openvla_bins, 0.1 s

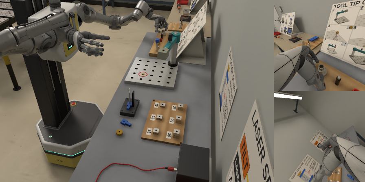R -135 -202 995, 99 9 -7, -11 53 -84, 104, tips 9 -10 133, 25 112 135, 7 113 135, -11 113 131. L 192 -436 1788, 32 93 20, -78 38 -51, 28, tips 15 -19 122, 17 -79 124, 6 -47 80, -11 -43 71. Base. Camera 1621, 0 -80 -60

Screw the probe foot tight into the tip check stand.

128 128 128 128 128 128 255 128 128 128 128 128 128 128 128 128 128 128 128 129 131 128 128 128 128 53 128 127 128 128 130 128 128 128 128 128 128 128 128 128 128
